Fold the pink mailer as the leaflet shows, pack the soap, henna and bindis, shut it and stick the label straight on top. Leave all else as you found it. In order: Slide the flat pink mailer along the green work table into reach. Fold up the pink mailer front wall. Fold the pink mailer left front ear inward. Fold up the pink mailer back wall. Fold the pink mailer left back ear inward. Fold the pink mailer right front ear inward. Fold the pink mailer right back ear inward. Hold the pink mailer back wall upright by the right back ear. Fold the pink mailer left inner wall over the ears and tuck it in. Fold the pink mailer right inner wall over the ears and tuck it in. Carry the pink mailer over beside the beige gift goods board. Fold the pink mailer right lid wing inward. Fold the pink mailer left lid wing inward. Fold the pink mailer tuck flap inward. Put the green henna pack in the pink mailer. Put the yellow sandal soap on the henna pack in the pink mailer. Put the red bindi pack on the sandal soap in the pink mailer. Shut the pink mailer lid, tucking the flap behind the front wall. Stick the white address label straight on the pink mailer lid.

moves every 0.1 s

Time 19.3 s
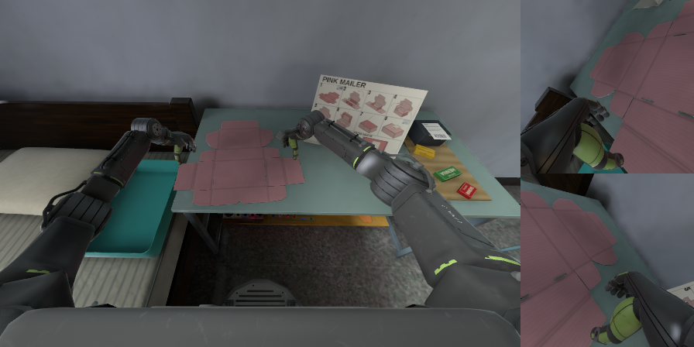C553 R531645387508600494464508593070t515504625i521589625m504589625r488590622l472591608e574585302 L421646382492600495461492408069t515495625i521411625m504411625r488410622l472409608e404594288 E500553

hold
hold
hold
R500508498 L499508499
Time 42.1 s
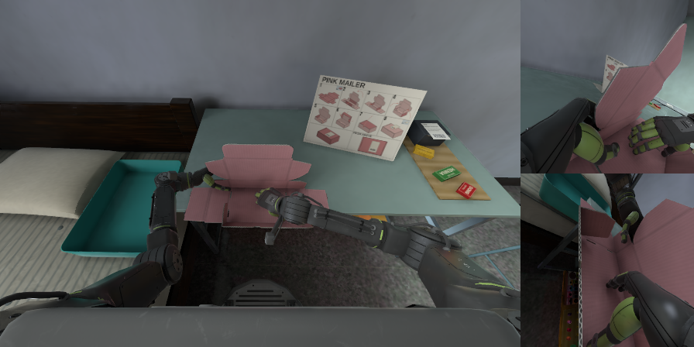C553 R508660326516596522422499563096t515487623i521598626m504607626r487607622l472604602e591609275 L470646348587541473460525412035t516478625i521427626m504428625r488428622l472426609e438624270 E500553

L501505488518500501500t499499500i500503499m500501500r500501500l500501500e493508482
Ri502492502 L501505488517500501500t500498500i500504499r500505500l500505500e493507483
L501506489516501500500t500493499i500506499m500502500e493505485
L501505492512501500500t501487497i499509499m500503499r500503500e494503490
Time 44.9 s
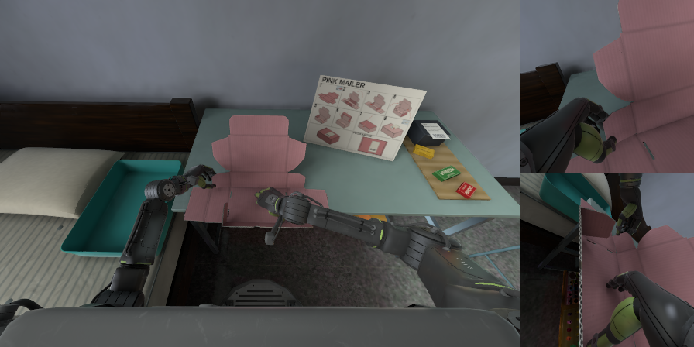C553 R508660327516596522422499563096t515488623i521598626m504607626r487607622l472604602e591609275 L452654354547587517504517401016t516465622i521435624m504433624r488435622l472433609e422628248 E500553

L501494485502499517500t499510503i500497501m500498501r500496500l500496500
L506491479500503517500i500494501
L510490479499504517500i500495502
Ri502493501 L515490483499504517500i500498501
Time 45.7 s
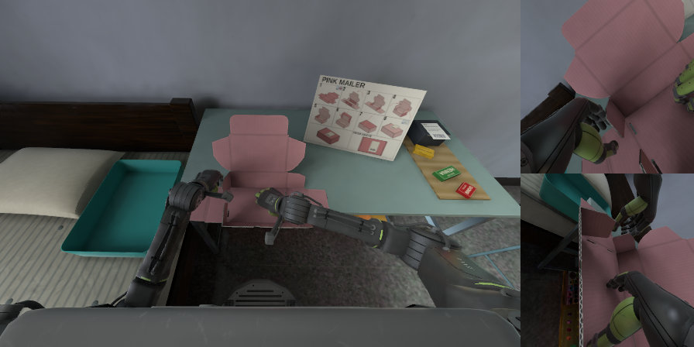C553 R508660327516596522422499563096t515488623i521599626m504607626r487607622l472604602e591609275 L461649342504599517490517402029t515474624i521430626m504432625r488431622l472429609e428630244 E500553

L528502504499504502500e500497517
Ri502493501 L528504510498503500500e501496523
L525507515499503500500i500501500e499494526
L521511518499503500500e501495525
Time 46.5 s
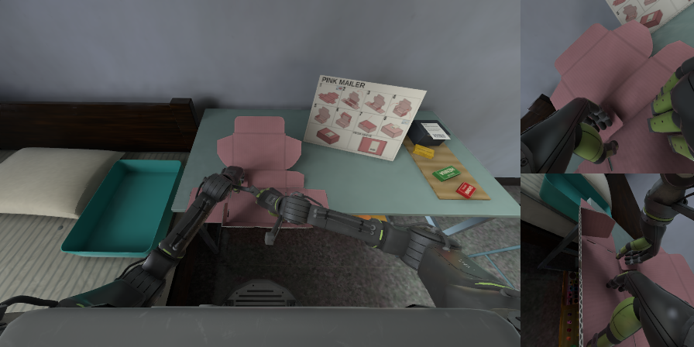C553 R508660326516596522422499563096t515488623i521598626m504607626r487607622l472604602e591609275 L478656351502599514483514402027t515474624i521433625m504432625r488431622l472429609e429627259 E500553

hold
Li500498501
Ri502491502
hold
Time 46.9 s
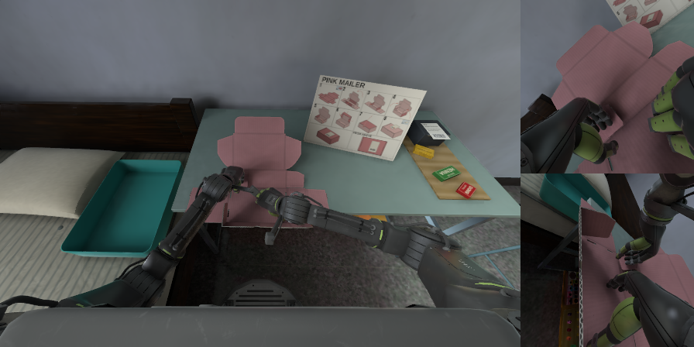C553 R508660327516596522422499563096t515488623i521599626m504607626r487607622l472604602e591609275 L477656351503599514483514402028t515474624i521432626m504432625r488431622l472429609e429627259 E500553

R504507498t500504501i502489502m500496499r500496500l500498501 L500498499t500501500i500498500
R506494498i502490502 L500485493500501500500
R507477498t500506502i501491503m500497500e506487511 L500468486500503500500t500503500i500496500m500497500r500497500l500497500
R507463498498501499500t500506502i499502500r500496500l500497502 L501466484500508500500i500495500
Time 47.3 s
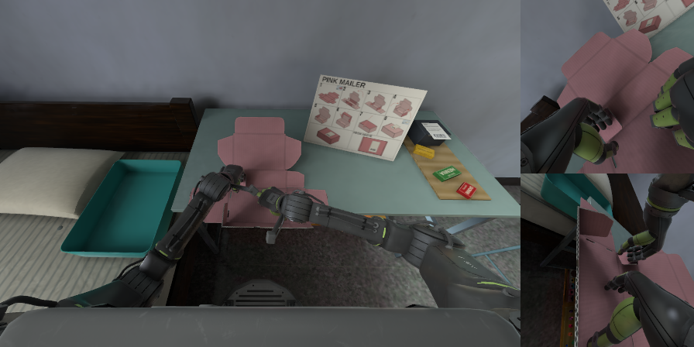C553 R510656325518596520423502563090t515491624i522590628m504603625r487603622l472602603e592607276 L478649348503599514481514403030t515476624i521430626m504431625r488431622l472429609e428627258 E500553

R507460496498502501500t500510502i499505499m500498501r500493500l500494503 L502475485501514500500t500503500m500497500r500497500l500497500
R511465493496504502500t500501500i499508498r500498500l500501500 L503486488501518500500t500504500i500497500m500496500r500496500l500496500
R514471490494506504500t500501499i500502498m500492500r500496500l500498501 L503493492501519500500
R518478488492508507500t500499499m500491500r500496500l500497501 L503497494500518500500t500505500i500497500m500495500r500495500l500495500
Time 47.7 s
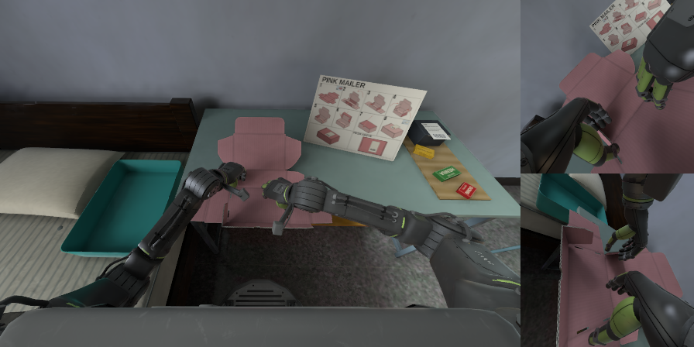C553 R514642323516598514426502567086t515497625i521597626m504599626r488598622l472600605e597601278 L479642343506599514459515410039t515480624i521426626m504426625r488426622l472424609e419624260 E500553

R522483485491510508500t500505499i500495499m500494499l501493503 L503499495500518500500t500503500i500498500m500498500r500497500l500497500
R523488483490512509500t499503500m499495500r500496500l501494503 L504500495501519499500t500505500i500495500m500495500r500495500l500495500
R523492482490512509500t500507500i500495500m499495500r500496500l500493503 L504500495501519499500t500503500i500498500m500498500r500498500l500498500
R523495482490512509500t500504500i500495500m500495500r500496500 L503501495500518500500t500506500i500494500m500494500r500494500l501495500
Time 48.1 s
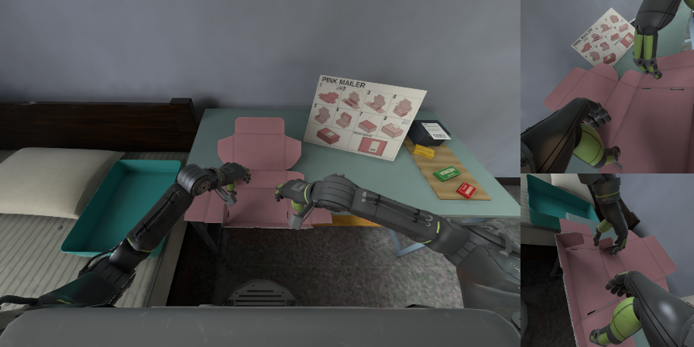C553 R523637315503600498438504578075t515501625i521592625m504591625r488592622l473592608e608597270 L481643341510599513436516425048t514485624i521422626m504421626r488421622l472419610e412620263 E500553

R524497482490513509500t500507500i500495500m500495500r500492500l500495501 L503502496500518500500t501503500i500498500m500498500r500497500l501498500
R523500482492514508500t500503500i500495500m500495500r500495500l500496500 L503503496500518500500t501506500i500494500m500494500r500494500l500494500
R522504481495514507500t500507500i500495500m500495500r500493500l500498500 L503502496501518500500t500503500i500497500m500497500r500498500l500497500
R520510482499515504500t500503500i500495500m500495500r500495500l499501499 L503503495500519501500t500506500i500494500m500494500r500495500l500495499
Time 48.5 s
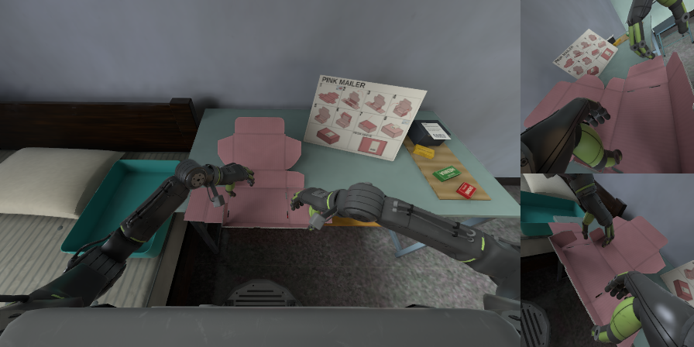C553 R532637307489599487454506589062t515508625i521585625m504584625r488585622l473583611e618591257 L482644339513599510418516446059t515490624i521416626m504416626r487416622l472413610e407615267 E500553

R516516484503516500500t500506500i500495500m500495500r500495500l499499498 L503505495499519502500t500503500i500497500m500497500r500497500l500498499
R510521488507515497500i500495500m500495500r500495500l499497498 L502508495499518503500t500505500i500496500m500496500r500495500l500497499
R505524491509513494500t500507500i500495500m500495500r500495500l500499499 L502512495498517504500t500503500m500497500
R502525493511512492500t500504500i500495500m500495500r500495500l500510499e488524486 L502517494496516507500l501500500
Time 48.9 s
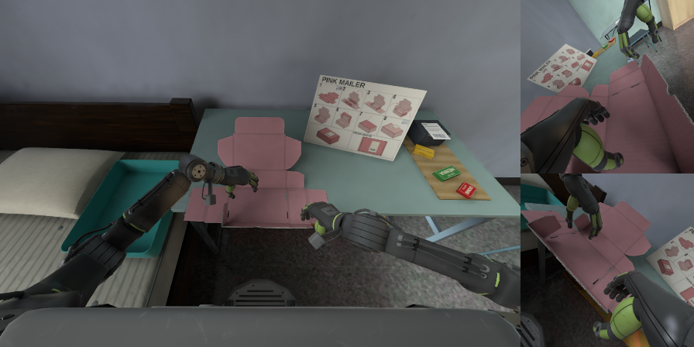C553 R537646303490599498475500597049t515514625i521579625m504578625r488579622l472580609e619595247 L483648338510599505405511470069t515495625i521412626m504412626r487411622l472410609e408612273 E500553

R501525494511511492500t500504500i500495500e485526485 L502522494496514510500
R501516496508507495500t500501500i500499500m500499500l500503499e489518488 L501520495497508508500l500500501
Rt500507499i500497500m500498500l500501500e495508495 L500516497499503504500
R500500499t501513498i500494499m500496499l500499500 L500513499l499499500
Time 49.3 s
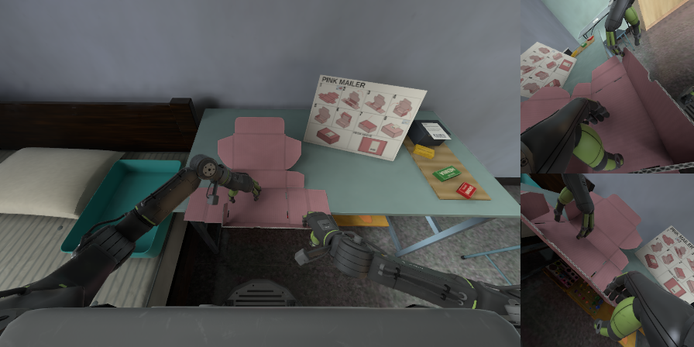C553 R538653301498600509485490598042t515518625i521575625m504575625r488575622l472588609e614602243 L484656336500600500402500482070t515496625i521411626m504411626r487410622l473410609e411611277 E500553

R499499499501500499500t501517497i500491499m500495499r500494500l500499500 L500512499
Rt499496500i500501500m500501500r500499500l500487500 L499508499l500498499
R499499499500500500500l500488500 L499503499
Rl500494499
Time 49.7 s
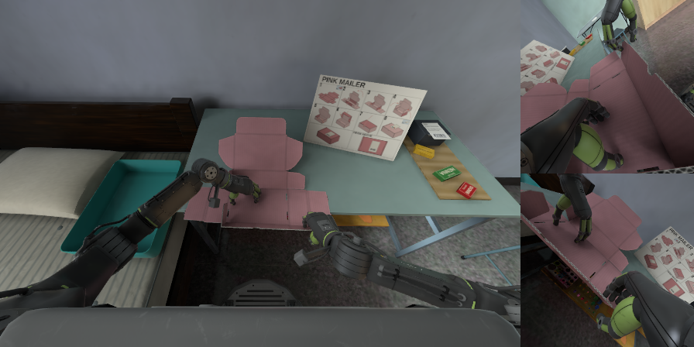C553 R538653301498599510485490598034t515523624i521573625m504573625r488574622l473577610e614602242 L484660336500600500402500483070t515496625i521411626m504411626r487410622l473411609e412612277 E500553

Rt500496501l500500499
hold
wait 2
R499499500 L499498499
hold
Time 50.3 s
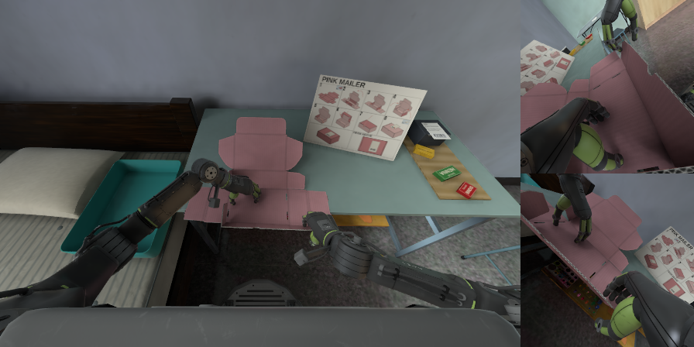C553 R538652302498599510485490598040t515519625i521574625m504574625r488574622l473577609e614602243 L483660336500600500402500482070t515496625i521411626m504411626r487410622l473412610e412612277 E500553

R499499499
L500499499
hold
L500500499
L500503499
L499505499
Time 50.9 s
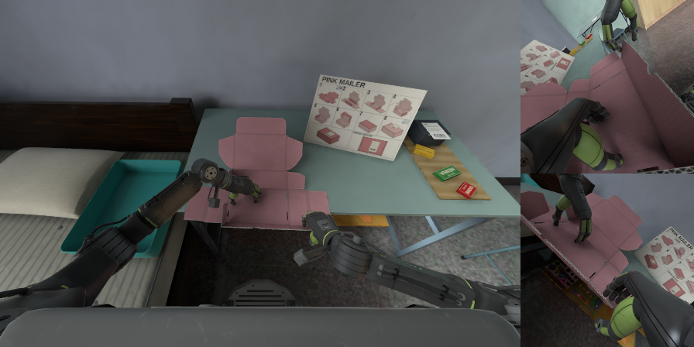C553 R538652302498599510485490598040t515519625i521574625m504574625r488574622l473577609e614602243 L484660336500600500402500482070t515496625i521411626m504411625r487410622l473412610e412612276 E500553

L499507498
L499508498
Li499499500
hold
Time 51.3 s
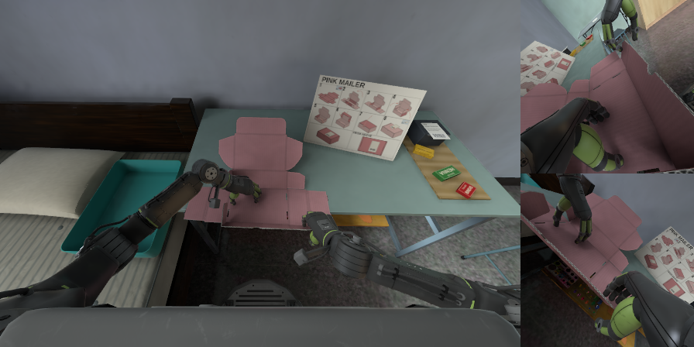C553 R538652302498599510485490598040t515519625i521574625m504574625r488574622l473577609e614602243 L484660336501600501402501482070t515496624i521412626m504412625r487410622l473412610e413613277 E500553

hold
R499498512501500500500t500501500i500499500m500499500l500499500 L498509499i499498499m500498500
R498497524502501500500t500502500i500500501m500500501r500499500l500498500 L498510499
R498497530502501500500t501507499i500498500m500499500 Lt500499500m500497501
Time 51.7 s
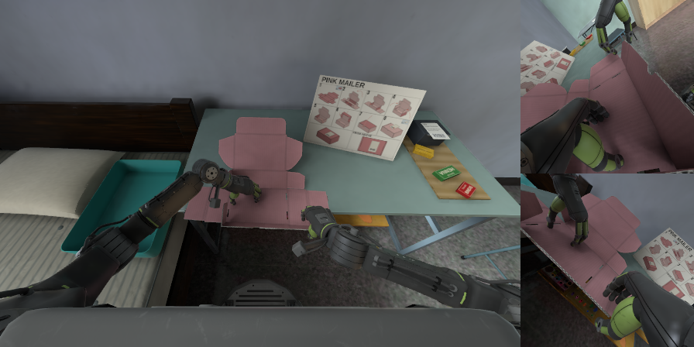C553 R538652309498599512486488598038t515521624i521574626m504574626r488574622l473576609e613603246 L484660337500600501402500482071t515497624i521411625m504412624r487410622l473412610e413613277 E500553

R498497530502501500500t500501500i500499500 L498511498i500498500m500497501
R498497530502498500500r500499500e496498517 Lt500498500
R496497530501494500500m500499500 Lm500496501
R492497528500492500500 Lt500497500
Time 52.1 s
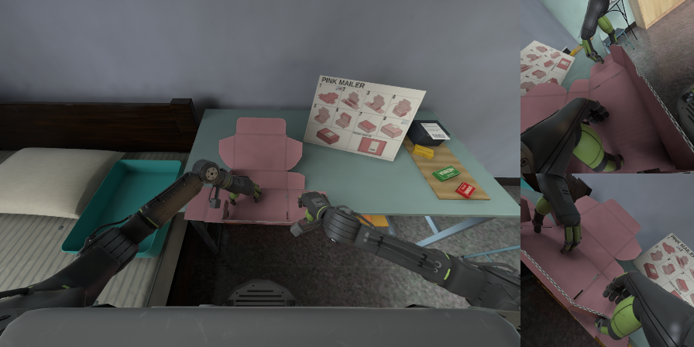C553 R537651321498599513481486597038t515520625i521573625m504573625r488573622l473575609e611604253 L484661337500600501402500482071t515497624i521410625m504412624r487410622l473412610e413613277 E500553

R487498526500492500500 Lm500496502
R481498521500492500500 Li500499501
R476499517500492501500t500502500 Lt500497501m499495502
R473502511500492501500
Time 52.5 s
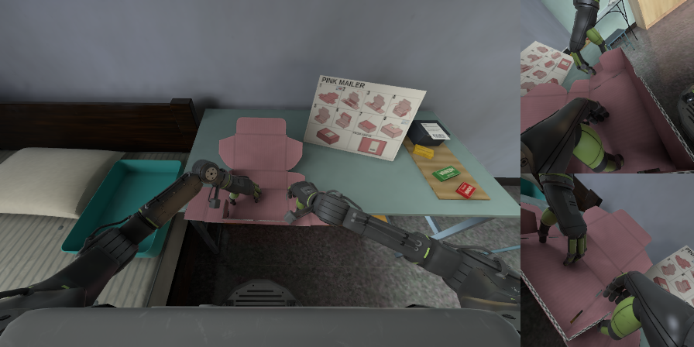C553 R528651330496599513469487594038t514520625i521573625m504572625r488573622l473575609e606605261 L484661337501600501402501482071t515497624i521410626m504412625r487410622l473412610e413613277 E500553

R472504505500493500500t501503500 L498511498i501500500
R472503498498493499500 Lt499497501
R473503492495493498500t502502499 Lm499494501
R474503487494493497500e485504515 Lt499496500
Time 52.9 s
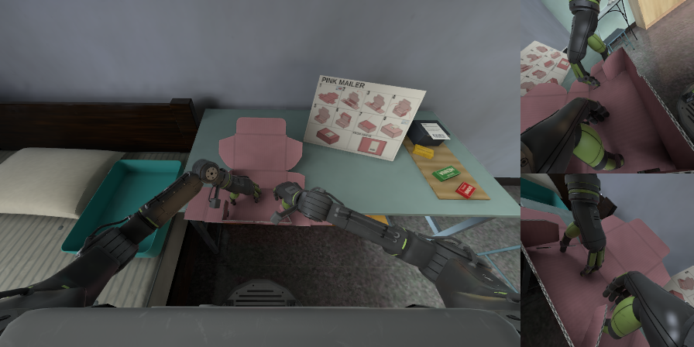C553 R516653328497600508459492591035t514522624i521573625m504572625r488573622l473575609e598609267 L484660337500600501402500482071t515496625i521410626m504412625r487410622l473412609e413613277 E500553

R477504483494494497500 Lt500495500i500501500m499499501
R481506481495496498500 Lt500489500i499504500m500501500
R485504480495498498500t502500500 Lt500483500i499508500m500504500
R493485491t502499501 Lt500485500m500503500
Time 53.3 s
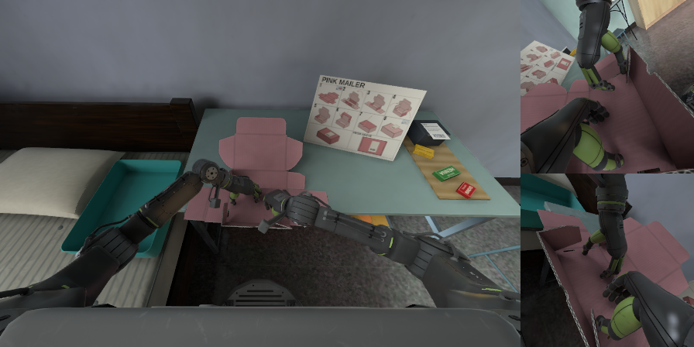C553 R509654319500600500454500589034t515523624i521573625m504572625r488573622l473575609e593611270 L484660337500600501402500482068t515495625i521411625m505412625r487410622l473412609e413613277 E500553

R502464504 Lt500487500i500506500m500502500
R513456515498502502500t501498501 Lt500492500i500504500
R522461519497505504500t500501500i500499500l500499500 Lt500496500i500502500m499500500
R532472523495509506500t499500500m500499500 Lt500498500i500501500m499499500
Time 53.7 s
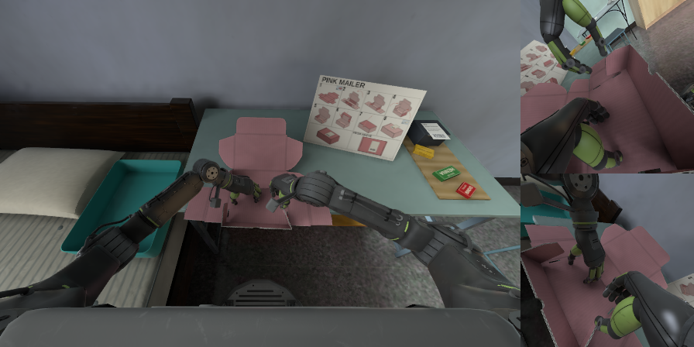C553 R516637326496600497458501591035t516522625i521572625m504572625r488573622l473575609e596605275 L484660337500600500402500482064t516491624i521413625m504413625r487410622l473412609e413613277 E500553

R539483525494512508500t499502500r500499500e527480494 Lt499500500
R543492526493513509500t499500500i500499500 Lt499501500
R544497526493514510500t500501500l500499500 Lt499502500i500499500
R544501526492514510500 L497511497m500498500
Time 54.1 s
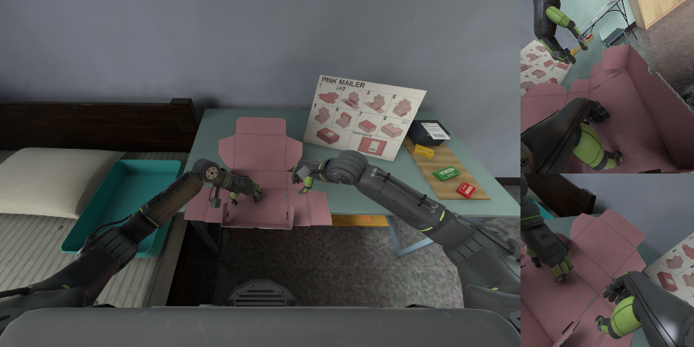C553 R534634336481597489477506597033t515523625i521571625m504571625r488572622l472574609e607598271 L484660337500600500402500482064t516492624i521413625m504413625r487410622l473412609e413613277 E500553

R543504526492514509500t500501500r500499500
R541509526492513509500i500499500m500499500 Lt499502500
R539514526491512509500
R533522527489509509500
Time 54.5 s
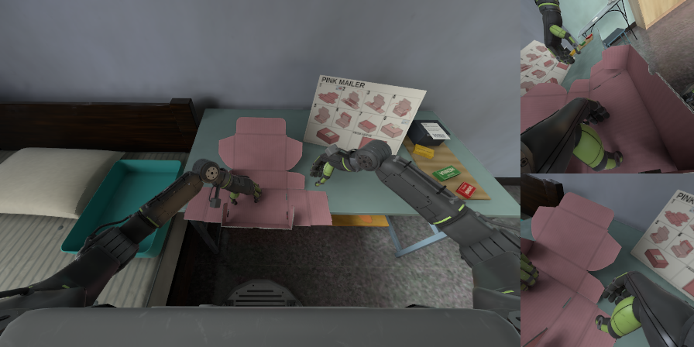C553 R551639347464591481493518598032t515523625i521570625m504571625r488571622l472573609e611594268 L484660337500600501402500482065t516492624i521413625m504412624r487410622l473411609e413613277 E500553

R524529527488506508500
R508536525488503506500 Lm500499501
R492537522489500504500
R472527514493499502500
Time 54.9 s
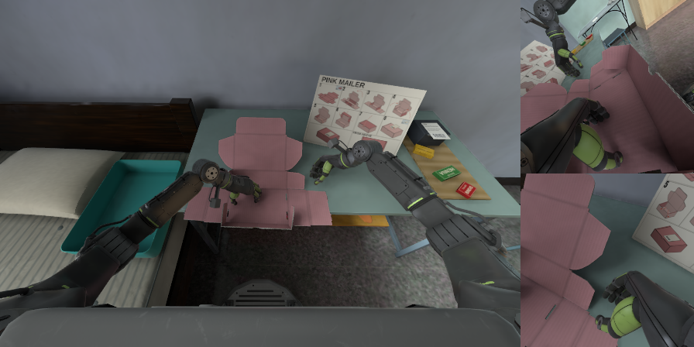C553 R552653357455583466493534594032t515523625i521570625m504571625r488571622l472573609e601598277 L484660336500600501402500482065t516492624i521413625m504412625r487410622l473411609e413613277 E500553

R461514505 Lt499502500
R472503494504502499500
R490498486509504499500
R500496485513505500500
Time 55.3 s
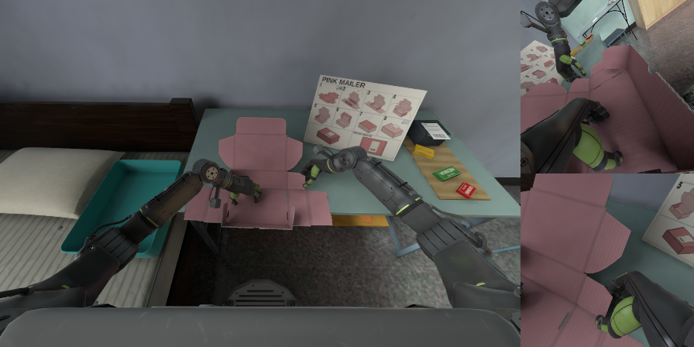C553 R543655354455586475497527596032t515523625i521571625m504571625r488571622l472573609e598602276 L484660336500600501402500482065t516492624i521413625m504412625r487410622l473411609e413613277 E500553

R500496487515505500500
R499497488516505499500
R498498489515505499500e512505475
R498499493510503499500e507502485
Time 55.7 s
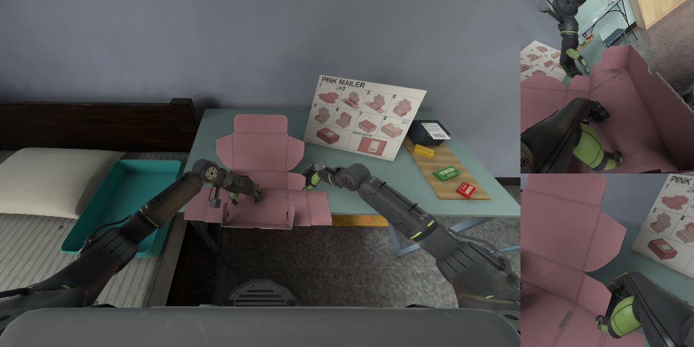C553 R542654351455589496503507600032t515523625i521571625m504571625r488571622l472573609e604604264 L484660337500600501402501482065t516492624i521413625m504412625r487410622l473411609e413613277 E500553

hold
hold
hold
R499499500
Ri500499500
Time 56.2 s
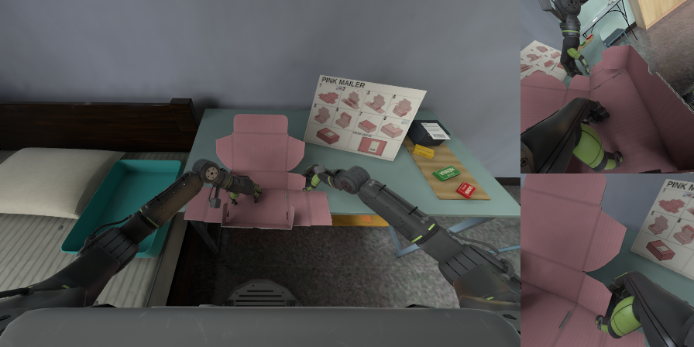C553 R542654351455589499504504600032t515523625i521571625m504571625r488571622l472573609e605605263 L484660337500600501402501482065t516492624i521413625m504412625r487410622l473411609e413613277 E500553

R499499498504502500500
R499500494510504499500
R499500491514505497500t500503500i500498500m500499500r500494500l500494500
R498501491514505496500t500509498i500495499m500498499
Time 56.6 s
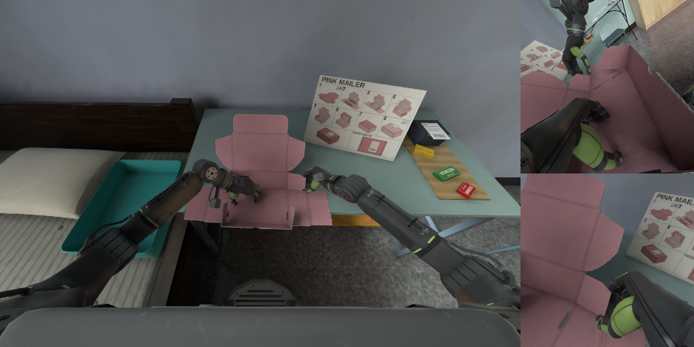C553 R543654350457590509508494599032t515524625i521571626m504570625r488571622l472573609e605608256 L484660336500600501402501482065t516492624i521413625m504412625r487410622l473411609e413613277 E500553

R496498489510503492500t501514496i500492498m500496499l500495500
R494494484504500487500t500499500i500498500m500499500r500502500l500502500
R490491481500497484500
R486491481498496483500t499492502i500502501
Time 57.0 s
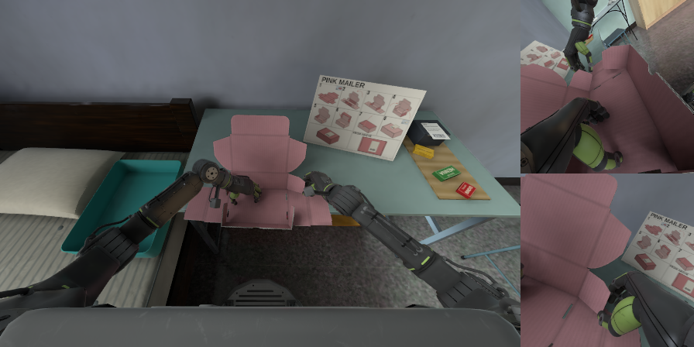C553 R541653344473594520507481598024t516529624i521568625m504568625r488568622l472570609e602612251 L484660337500600501402501482065t516492624i521413625m504412625r487410622l473411609e413613277 E500553

R483491484498497483500
R480492487498497483500
R477495490498496485500
R474498493499496490500
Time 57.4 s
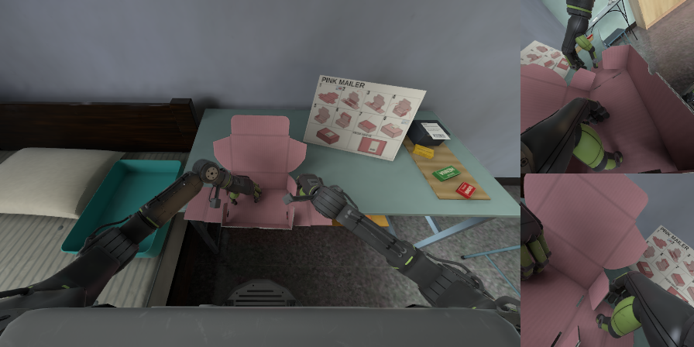C553 R534650338495598517498483599028t515526624i521569626m504568625r488569622l472571609e596615257 L484660337500600501402501482065t516492624i521413625m504412625r487410622l473411609e413613277 E500553

R472501498499497495500
R472502505499497498500
R473504512499497499500e479504518
R476507517499497500500
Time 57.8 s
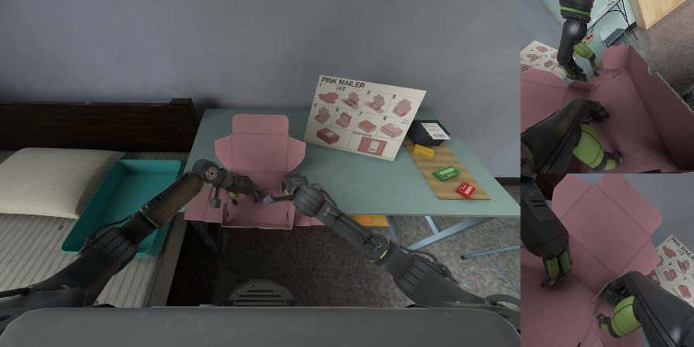C553 R523651339499599515493485599028t515526624i521568626m504568625r488569622l472571609e586618263 L484660337500600501402501482065t516492624i521413625m504412625r487410622l473411609e413613277 E500553

R480510519499498500500
R483514520499498500500
R488502512
R494476500
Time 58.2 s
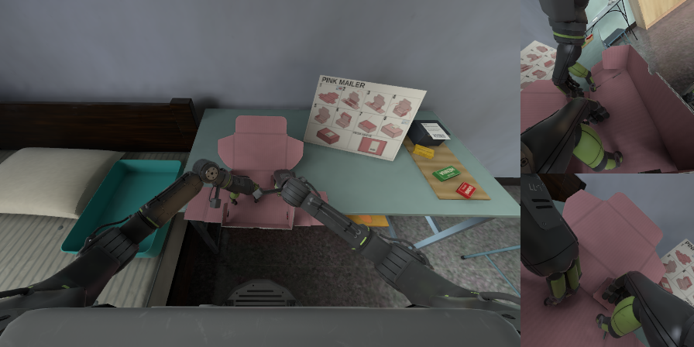C553 R516654346499599514490486599027t515526624i521568625m504568625r488569622l472571609e579619269 L484660336500600501402501482065t516492624i521413625m504412625r487410622l473411609e413613277 E500553

R499462492500496500500t500499500r500501500
R503464493499490500500
R504474496498485499500i500501500l500501500
R504483499498482499500e521482511
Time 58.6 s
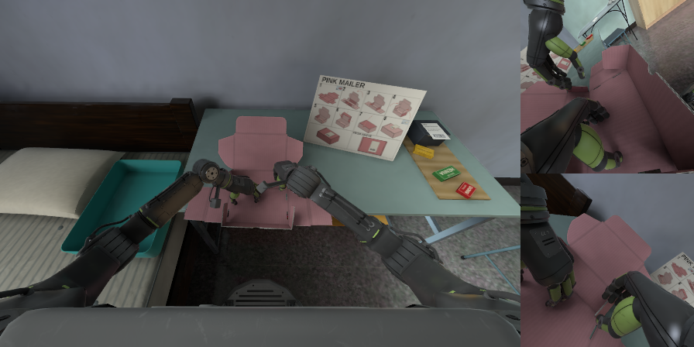C553 R516640344498599513478487597028t515525624i521568626m504568625r488569622l472571609e584615272 L484660337500600501402501482065t516492624i521413625m504412625r487410622l473411609e413613277 E500553

R504489501498482499500t500499500i500501500m500501500
R504493502498482499500
R503495502498482499500i500501500r500501500l500501500
R503495502498482500500
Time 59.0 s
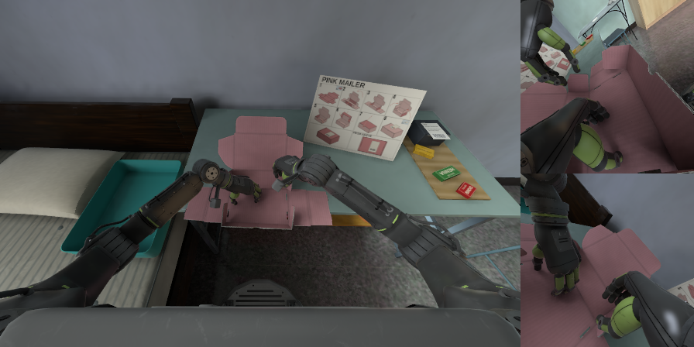C553 R517637344497599510455490589030t515524624i521569626m504569625r488569622l472572609e592608276 L484660337500600501402501482065t516492624i521413625m504412625r487410622l473411609e413613277 E500553

R504495502497482500500t500499500i500501500m500501500
R504496503498482499500
R503497503498483499500r500501500l500501500
R503498503498483499500
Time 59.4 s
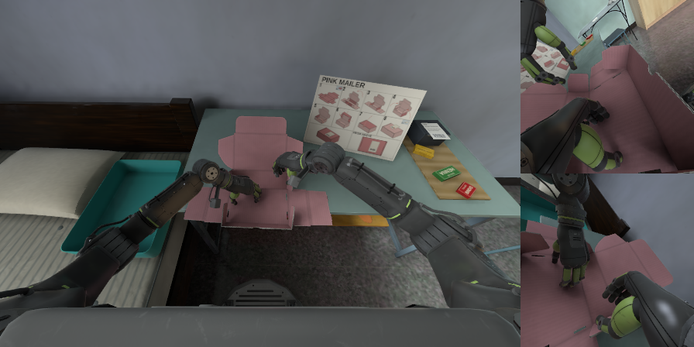C553 R519636345496600505431494572031t515524624i521570626m504570625r488571622l472572609e596601279 L484660337500600501402501482065t516492624i521413625m504412625r487410622l473411609e413613277 E500553

R504498503498482500500t500499500i500501500m500501500
R504498503498482500500
R503497503498482499500l500501500
R503498502498482499500
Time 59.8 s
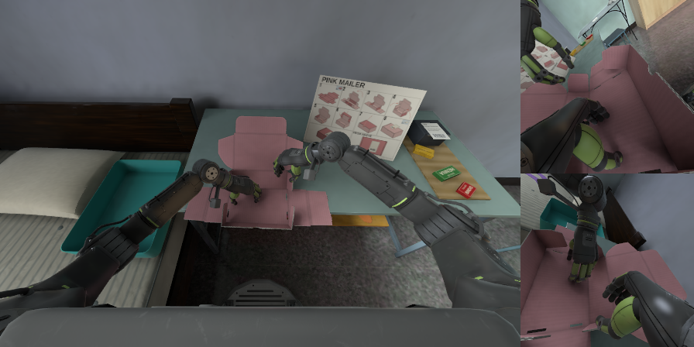C553 R521635347496600501414497551033t515523624i521571626m504571625r488571622l472573609e597597283 L484660336500600501402501482065t516492624i521413625m504412625r487410622l473411609e413613277 E500553

R503498503498482499500t500499500m500501500r500501500
R503498503498483499500
R503498503498483499500i500501500l500501500
R504499503499482499500
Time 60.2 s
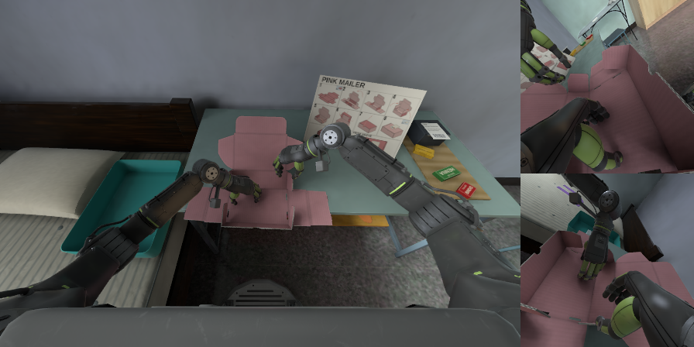C553 R523635348498600497404499527034t515522624i521571626m504572625r488572622l472574609e594594287 L484660336500600501402501482065t516492624i521413625m504412625r487410622l473411609e413613277 E500553

R506502503499483499500
R509507504498485499500
R508508504499489500500
hold
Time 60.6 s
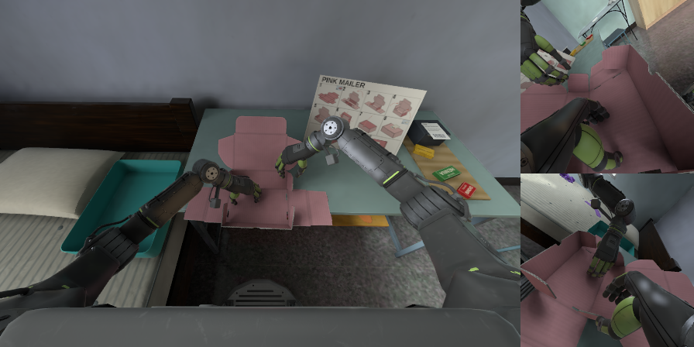C553 R526636349500600495400500507035t515522624i521572626m504572625r488572622l472575609e590593291 L484660336500600501402501482065t516492624i521413625m504412625r487410622l473411609e413613277 E500553

R501500500500499500500
R499499500
hold
hold
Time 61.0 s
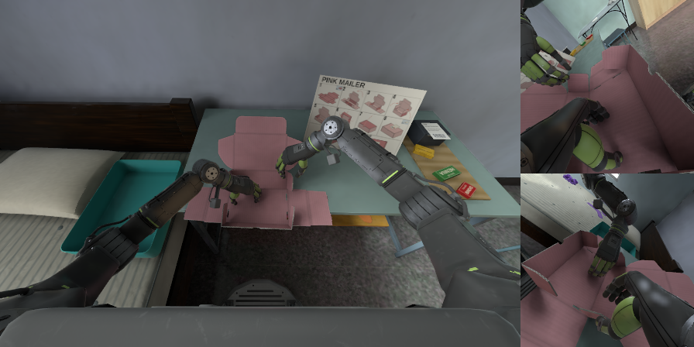C553 R526637349499600495400500504035t515522624i521572626m504572625r488572622l472575609e590593291 L484660336500600501402501482065t516492624i521413625m504412625r487410622l473411609e413613277 E500553

hold
hold
R500500500
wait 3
R499506499t501503500i500497500r500499500l500498500
R500512499501500500500t501508499i500495499m500498500r500497500l500496500
